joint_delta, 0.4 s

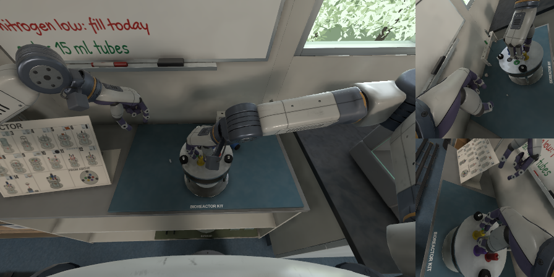R joints 96 32 -102 127 61 -51 45, 411 23 1005, 4 0 -100, 49 87 2, 23, tips 15 28 125, 24 66 125, 6 66 126, -10 40 65, -22 39 60. L joints 75 68 -61 121 92 -69 2, 473 215 1096, 0 0 -100, -65 76 0, 22, tips 15 -21 125, 15 -73 126, 6 -43 74, -10 -40 66, -21 -39 60. Torso joints 728. Base. Head 0 50. Camera 127 0 1435, 64 0 -77, 0 -100 0

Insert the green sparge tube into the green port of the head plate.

R563541520471580472502506t500497500i500503500m500503500r500500501l500500500 L501498500499500499500499t500500500i500500500m500500500r500500500l500500500 B500500500
